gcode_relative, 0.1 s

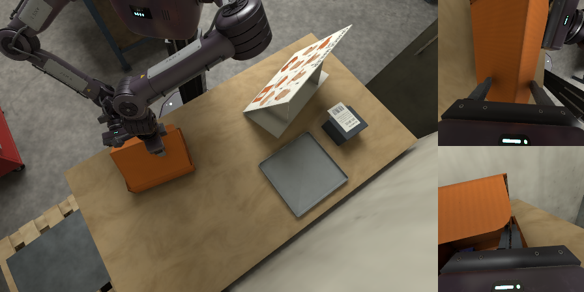R 552 -77 981, 90 40 -16, 39 -92 -9, 2. L 481 47 1053, -9 -5 -99, -86 -51 11, 84. Base. Camera 713 288 1786, -32 -4 -95, -15 99 1

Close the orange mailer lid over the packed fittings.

T1 G91 G1 X0.0 Y0.0 Z0.0 A0.0 B0.0 C0.0 S22.3
T2 G91 G1 X3.0 Y1.7 Z-4.1 A-0.5 B1.0 C-0.3 S84.0
